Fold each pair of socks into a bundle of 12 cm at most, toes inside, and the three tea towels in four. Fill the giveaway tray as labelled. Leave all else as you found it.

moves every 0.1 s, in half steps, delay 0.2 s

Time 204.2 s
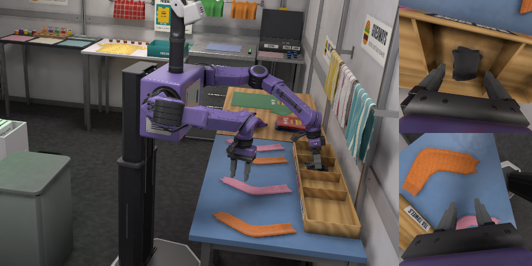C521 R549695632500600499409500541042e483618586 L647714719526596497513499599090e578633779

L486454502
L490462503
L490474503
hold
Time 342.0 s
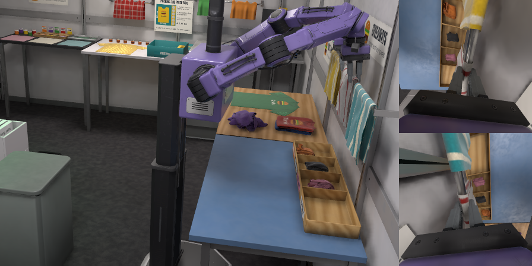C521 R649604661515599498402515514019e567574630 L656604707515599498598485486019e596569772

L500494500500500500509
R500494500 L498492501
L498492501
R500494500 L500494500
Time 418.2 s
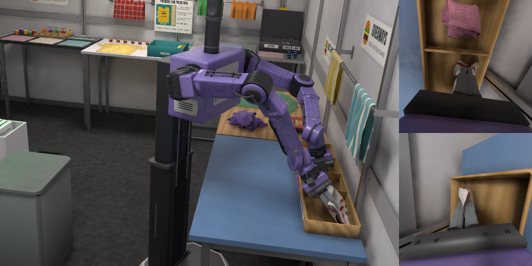C521 R635710611563570466423563488007e554603617 L637705650537593498592463486002e619631732

R480516502506502506500 L473522502502500508500e494512494
R480518502506502506500 L473526502501500509500e495514496
R480520502506502506500 L476528503501500509500
R482520501508502505500 L476530503501500509500
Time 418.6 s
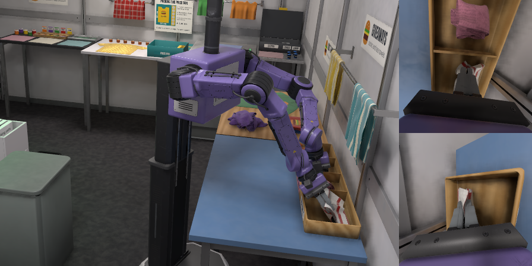C521 R632713611560573467421561491007e554603616 L633709650533594499593467486002e618633731

R482520501508502505500 L480530502501500506500
R485520502508502505500 L482530501501500506500
R487520501507500503500 L484528500
R489518502507500503500 L487526501500500504500
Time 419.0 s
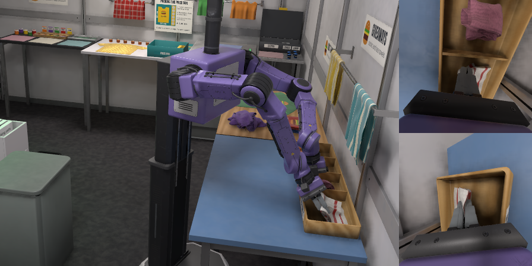C521 R629717611557577470419558495007e553604615 L628715650528596500595472486002e617636730

R491516501 L491520501
R493510500 L496516500
hold
L498504501
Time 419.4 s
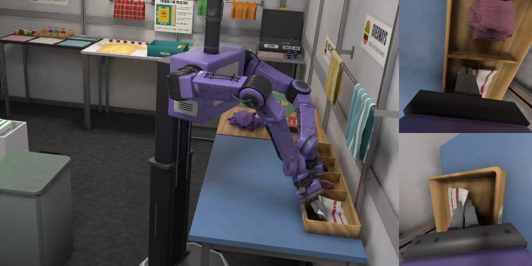C521 R627720611556578472418557496007e553606614 L627718650526596500595474486002e616638730

hold
R500500500
hold
R500500500503502501515 L501500502500500500512
hold
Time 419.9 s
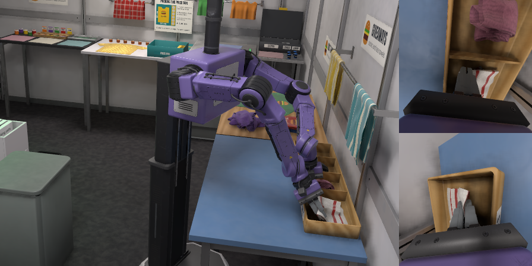C521 R627720611556578472418557496007e553606614 L626719650526596500595474486002e616638729

R500500500500500500500
hold
hold
hold
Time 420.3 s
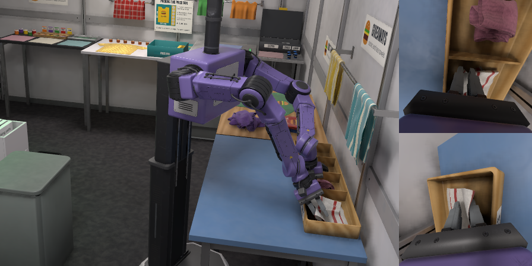C521 R627720611556578472418557497022e553606614 L627719650526596500595474486014e616638730

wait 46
R500498500
R497494502 L497494499e498504501
R493490504 L497490499
R488482507 L496484500
R485476509 L496478500
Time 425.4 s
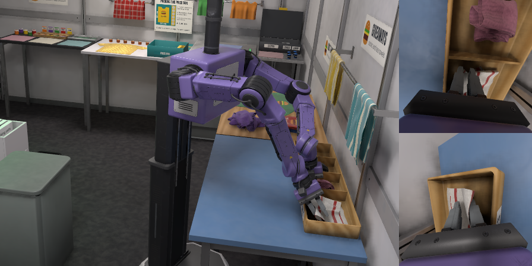C521 R627720611556578472418557497022e553606614 L626719650526596500595474486014e616638730

R478472511 L493472500
R477468512 L491468501
R474466511 L488464500
R475464513501500502508 L490462499500500500516e507486503
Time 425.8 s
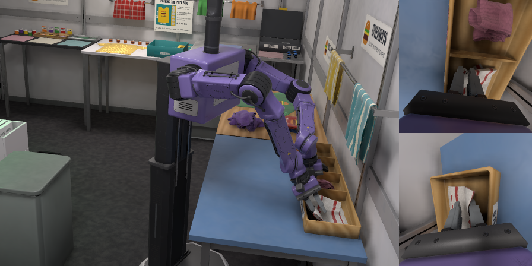C521 R624716613556578472418557497022e551602613 L626715650527596500595474486014e617637730

R480468505504500502500 L491466501e506490506
R485470498507502503500 L492470502
R487468489510502505500 L492468502499500498500
R486462485514502508500 L488464500498500497500
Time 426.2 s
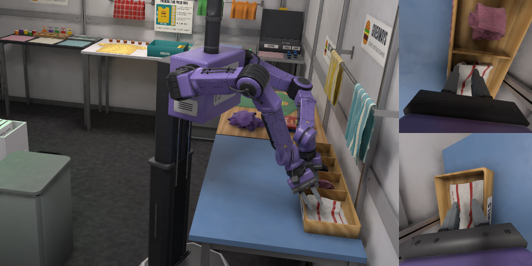C521 R619709614555579473418557497030e548594611 L624708650526596499595474486030e619633731

R484456482515500510500 L487458501499500494500
R481454481515500510500 L487456501e505480501
R481454481515502510500 L488456503498500497500
R482456483517502509500 L488456503498500497500
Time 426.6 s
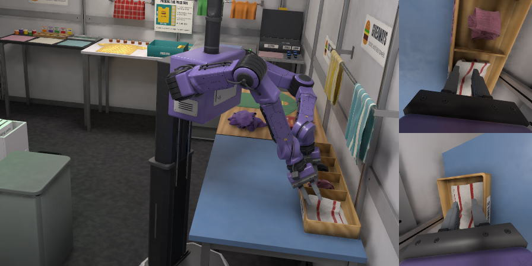C521 R617704612552583478416554502030e545587611 L622703650528596498595472486030e620630732

R482456483517502509500 L488456503497500495500
R484456482515502510500 L488458503
R486456480514502508500 L489460502498500497500e504482502
R488460484511500507500 L489464502498500497500
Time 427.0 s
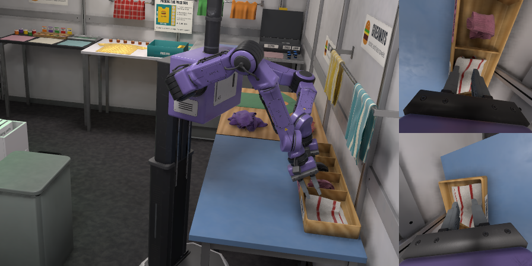C521 R614695608546588488412548509030e544574621 L619694651531595497594469487030e621625733

R488468488510500505500 L492472502498500497500
R490478492508500505500 L496480500
R494488494505502504500 L497490499
hold
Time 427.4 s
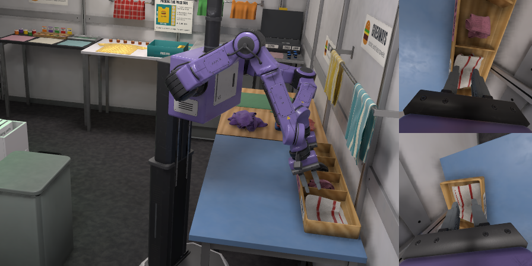C521 R612688606543590494411543512030e546570635 L618688651533594496593466487030e622622733

hold
hold
hold
L510504501500500500493
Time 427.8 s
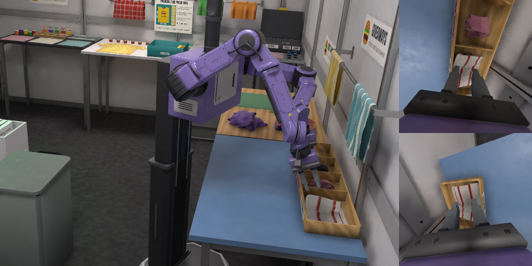C521 R611687605542591495410542513030e547570637 L618687651533594496593466487030e622622733

L523508503
L540516504
L552524506499500503493e503522517
L557532505e502526520
